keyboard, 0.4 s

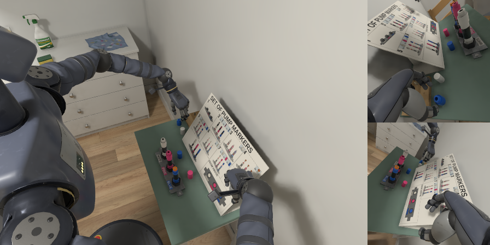R 142 727 357, 0 100 0, -8 0 100, 45, tips 15 16 124, 23 77 125, 6 77 125, -10 40 66, -22 40 60. L -47 861 848, 0 100 0, -70 0 71, 45, tips 15 -17 125, 23 -76 125, 6 -77 125, -10 -40 66, -22 -39 59. Camera 929, -2 73 68, 100 3 0

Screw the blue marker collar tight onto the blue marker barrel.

L> f5 w2
